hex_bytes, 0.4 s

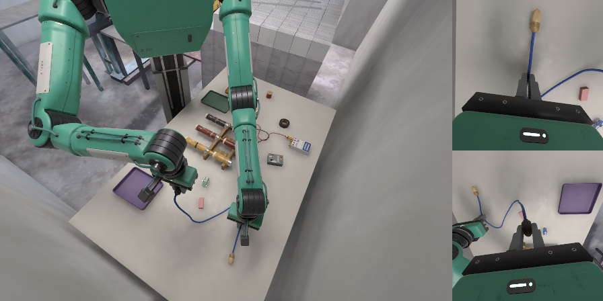R -105 577 243, 1 100 0, -94 0 33, 18. L 101 770 181, -3 100 -8, -94 0 34, 4. Base. Camera 822, 5 83 55, 100 -6 0

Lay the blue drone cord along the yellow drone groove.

90499270380080685DFED8E982E42C8067A9AE4FFE800800800
